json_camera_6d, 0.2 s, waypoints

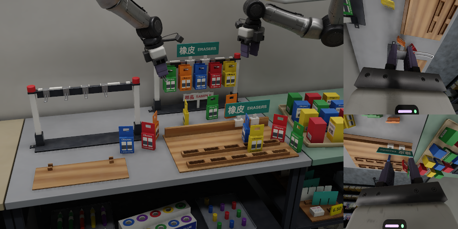R 312 -247 1509, -1 90 43, 85 -22 48, 36. L -36 -161 1409, 25 84 47, 23 42 -88, 19. Base. Camera 1583, 0 -90 -43
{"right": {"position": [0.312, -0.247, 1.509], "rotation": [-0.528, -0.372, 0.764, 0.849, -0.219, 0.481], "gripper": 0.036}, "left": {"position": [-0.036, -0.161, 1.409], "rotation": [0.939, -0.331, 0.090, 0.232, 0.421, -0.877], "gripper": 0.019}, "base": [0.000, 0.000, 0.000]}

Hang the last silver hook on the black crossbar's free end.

{"right": {"position": [0.311, -0.247, 1.509], "rotation": [-0.526, -0.373, 0.765, 0.851, -0.221, 0.477], "gripper": 0.036}, "left": {"position": [-0.090, -0.172, 1.399], "rotation": [0.942, -0.325, 0.085, 0.225, 0.421, -0.879], "gripper": 0.010}, "base": [0.000, 0.000, 0.000]}
